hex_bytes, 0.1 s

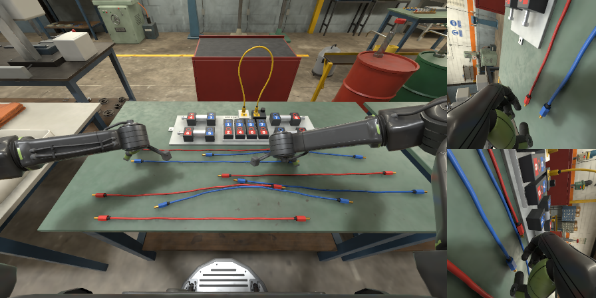R 274 502 391, 64 76 -8, 0 11 99, 12, tips 17 27 106, 18 64 107, 6 43 74, -10 41 65, -21 39 59. L -347 472 395, -65 76 -7, -1 -10 -99, 13, tips 17 -27 106, 17 -67 108, 6 -43 74, -10 -41 66, -21 -39 60. Base. Head 0 49. Camera 527, 0 75 66, 100 0 0

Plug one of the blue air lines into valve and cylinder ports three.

7FF7FB803800800800DE38027EC80F80182880E8008008008008008007FA80180D800800800800800800DDF800800800800800800800800800800800800800800800800800800800800
